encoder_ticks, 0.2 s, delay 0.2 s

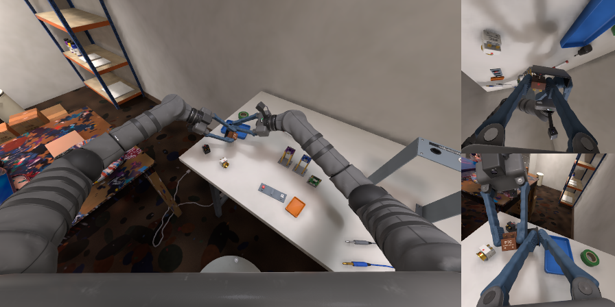R joints 41 27 -41 85 100 -56 -51, 660 -22 125, 38 83 -41, 91 -25 34, 1. L joints 61 29 -67 74 133 -70 108, 606 -5 119, -3 -84 -55, 90 -26 36, 29. Camera 96 0 621, 63 0 -78, 0 -100 0
2515,2359,1585,3014,3191,1408,1464,1,2745,2377,1288,2889,3563,1251,3273,29

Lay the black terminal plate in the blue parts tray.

2516,2359,1585,3014,3192,1408,1465,0,2756,2349,1299,2820,3600,1160,3181,0
